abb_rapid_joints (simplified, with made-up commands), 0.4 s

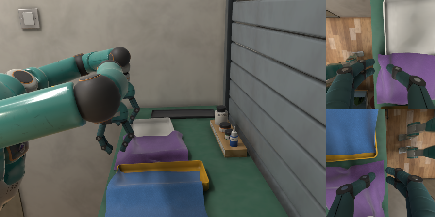R joints 130 33 -78 100 102 -88 -81, 415 72 69, 0 -1 -100, -100 7 0, 22, tips 0 -20 145, 12 19 147, -12 19 147. L joints 88 86 -39 122 100 -101 -127, 435 280 80, 0 1 -100, 99 -11 0, 26, tips 0 22 146, 12 -21 146, -12 -21 146. Torso joints 340. Base. Camera 497 -819 477, 7 95 -31, 100 -8 -3
T_ROB_R: MoveAbsJ [130.0,32.5,-78.5,99.7,101.6,-87.6,-80.7], v10, fine, tool0;
T_ROB_R: g_MoveTo 22.5;
T_ROB_R: Set_thumb [0.0,-20.3,145.3];
T_ROB_R: Set_index [11.5,19.4,146.8];
T_ROB_R: Set_middle [-11.5,19.2,146.7];
T_ROB_L: MoveAbsJ [87.7,86.5,-39.2,121.8,100.0,-101.1,-127.3], v10, fine, tool0;
T_ROB_L: g_MoveTo 25.7;
T_ROB_L: Set_thumb [0.0,22.0,145.6];
T_ROB_L: Set_index [11.5,-20.9,146.5];
T_ROB_L: Set_middle [-11.5,-20.8,146.4];
Set_torso [340.3];
Set_base [0.0,0.0,0.0];

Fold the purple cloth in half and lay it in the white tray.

T_ROB_R: MoveAbsJ [128.2,31.7,-79.6,99.3,99.6,-86.4,-80.8], v50, fine, tool0;
T_ROB_R: g_MoveTo 28.4;
T_ROB_R: Set_thumb [0.0,-23.3,145.3];
T_ROB_R: Set_index [11.5,22.4,146.8];
T_ROB_R: Set_middle [-11.5,22.2,146.7];
T_ROB_L: MoveAbsJ [85.0,86.9,-39.6,124.3,95.7,-96.8,-122.2], v50, fine, tool0;
T_ROB_L: g_MoveTo 45.2;
T_ROB_L: Set_thumb [0.0,32.0,145.6];
T_ROB_L: Set_index [11.5,-30.9,146.5];
T_ROB_L: Set_middle [-11.5,-30.8,146.4];
Set_base [0.1,0.1,0.0];
